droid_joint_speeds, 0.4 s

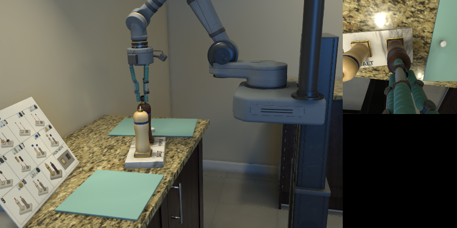R joints 11 -14 18 115 -16 55 -65, 531 -17 218, 0 -2 -100, 81 -58 1, 24. Torso joints 918. Base. Camera 35 1196 512, 29 -92 -27, -96 -29 -4

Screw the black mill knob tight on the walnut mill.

[-0.28, 0.41, -0.02, 0.03, 0.00, -0.02, 1.95, 0.89, 0.000, 0.000, 0.000, 0.000]
